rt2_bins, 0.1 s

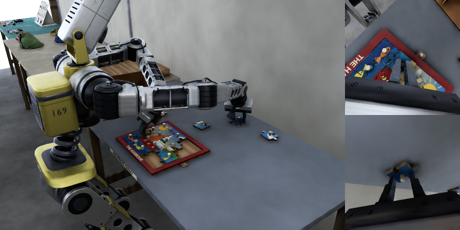R 671 -113 826, 38 32 -87, -64 76 0, 34. L 262 29 838, -25 45 -86, 88 48 0, 10. Base. Camera -244 -1065 1486, 46 77 -44, 85 -53 -4

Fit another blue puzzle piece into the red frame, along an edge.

0 128 128 128 128 128 128 176 127 128 128 129 127 125 255 128 128 128
